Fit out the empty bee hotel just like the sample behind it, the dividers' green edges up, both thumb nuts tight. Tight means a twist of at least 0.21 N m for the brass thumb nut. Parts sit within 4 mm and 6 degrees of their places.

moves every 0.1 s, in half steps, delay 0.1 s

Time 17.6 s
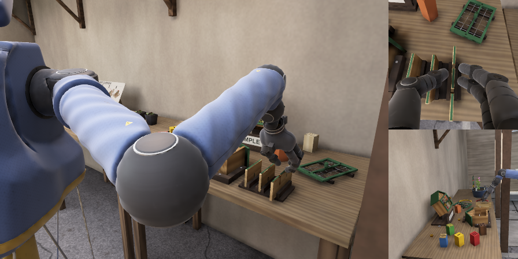C516 R578593454536582545578500437019t500479677i515520678m485520678e490540325

R496538501e498502500
R498532502t500504500i500495500m500495500e499468496
R498518502t500505500e499466496
R498506502t500505500i500494500m500494500e502484500
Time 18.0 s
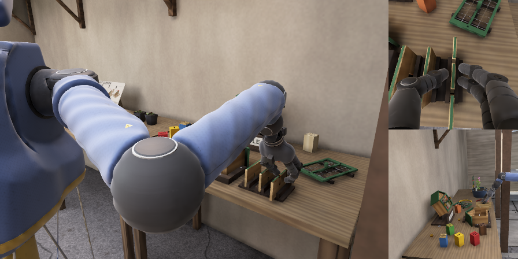C516 R578601454536582545578500437017t500480677i515519678m485519678e489537324

Rt500505500i500494500m500494500e504498503
Rt500505500i500494500m500494500
Rt500502500i500494500m500494500
Rt500503498i500497498m500497498
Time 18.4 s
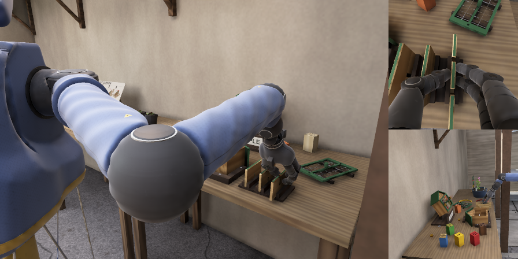C516 R578602454536582545578500437005t500485677i515513679m485513679e489535323

Rt500509496i500494497m500494497
Rt500514493i500491495m500491495
R498494502t500514494
R498468502t500514494i500490496m500490496
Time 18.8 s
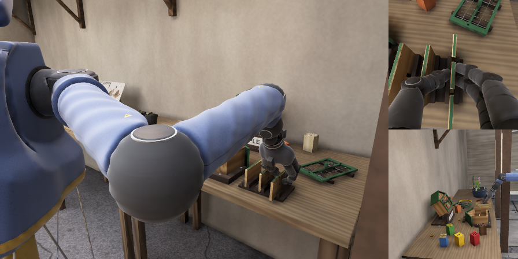C516 R578602454536582545578500437003t500486676i515512678m485512678e489535323

R498440502
R497416504e511464506
R497404506500502500500e513464506
R490402512497508504500
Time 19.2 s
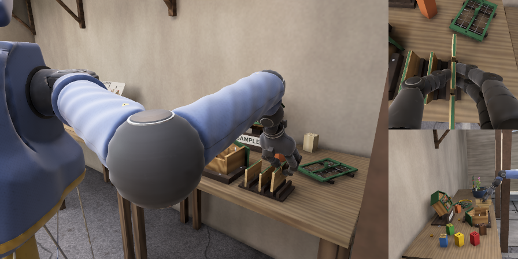C516 R577591454536582545578500437003t500486676i515512678m485512678e489529323

R480410523497514506500e532442524
R467432535494524509500e546442537
R459456545494532511500
R454476548494536511500
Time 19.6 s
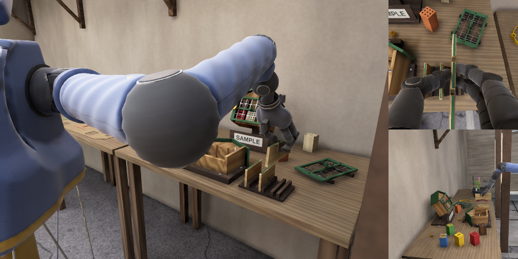C516 R573573458537584539571502429003t500487676i515512678m485512678e495516328

R454484548494536511500
R452490548492536509500
R455490546493536507500e570454580
R462492540495530505500e557458576
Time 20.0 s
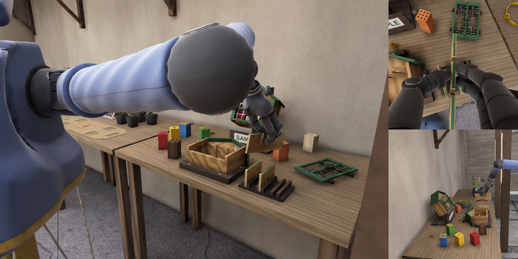C516 R564569467539589525549503413003t500487676i515512678m485512678e508503341

R467494535495526505500e543446565
R468492529495524503500e529428562
R471492527496522501500e522426559
R471494527498520502500e517430560
